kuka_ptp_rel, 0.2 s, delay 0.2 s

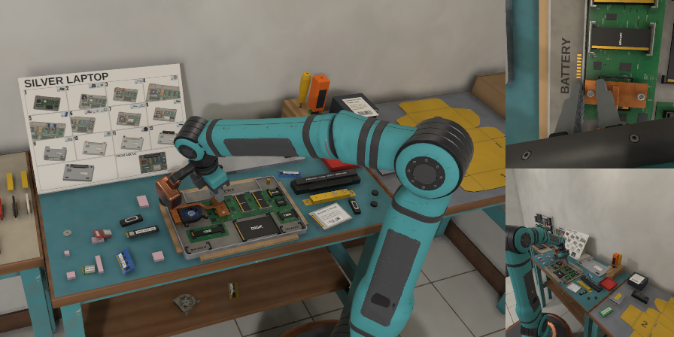R joints -30 -5 120 -19 74 -61, 515 178 36, 4 -34 -94, -99 -13 0, 16. Camera -431 733 994, 65 -45 -62, -50 -86 11

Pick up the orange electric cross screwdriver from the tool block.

PTP_REL {A1 0.00, A2 -0.50, A3 -1.12, A4 0.15, A5 1.51, A6 -0.55}
GRIP(22.6)
